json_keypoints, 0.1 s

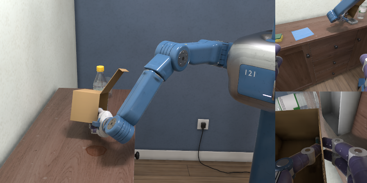R 596 -426 857, -27 -93 -26, 28 18 -94, 0, tips 0 -7 144, 12 7 146, -12 7 146. L 543 253 1021, 39 -85 -34, -92 -38 -10, 126, tips 0 75 145, 12 -74 147, -12 -74 147. Camera 1271 471 1379, -67 -66 -34, -71 70 3
{"right": {"points": [628.6, -315.0, 888.5, 592.8, -427.8, 866.4, 598.5, -424.2, 847.6], "thumb": [0.0, -6.8, 144.3], "index": [11.5, 6.6, 145.9], "middle": [-11.5, 6.9, 146.1]}, "left": {"points": [495.8, 354.9, 1061.8, 476.0, 224.7, 1013.0, 610.1, 280.5, 1028.1], "thumb": [0.0, 75.1, 145.5], "index": [11.5, -74.1, 146.5], "middle": [-11.5, -74.1, 146.5]}}

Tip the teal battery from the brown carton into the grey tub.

{"right": {"points": [626.1, -311.2, 878.8, 592.4, -426.2, 866.7, 599.5, -424.5, 847.8], "thumb": [0.0, 18.2, 128.0], "index": [11.5, -13.8, 134.6], "middle": [-11.5, -15.0, 134.1]}, "left": {"points": [495.8, 355.0, 1061.5, 476.0, 224.8, 1012.7, 610.2, 280.7, 1027.8]}}
